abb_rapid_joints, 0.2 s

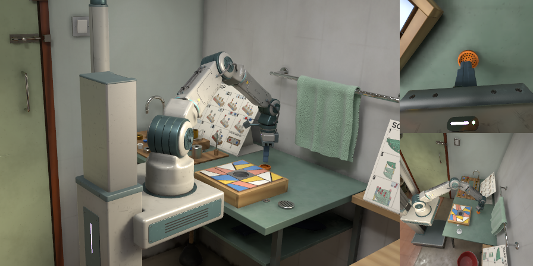R joints -27 61 -25 71 27 54 41, 682 143 45, 0 -1 -100, 69 72 -1, 0. Torso joints 507. Base. Camera -771 -1030 717, 65 70 -29, 74 -67 3
MoveAbsJ [-26.6,61.4,-24.8,70.8,26.6,53.6,41.1], vmax, fine, tool0;
g_MoveTo 0.0;
Set_torso [507.3];
Set_base [0.0,0.0,0.0];

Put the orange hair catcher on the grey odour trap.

MoveAbsJ [-26.3,62.4,-24.5,69.9,26.8,53.0,41.1], vmax, fine, tool0;
g_MoveTo 0.4;
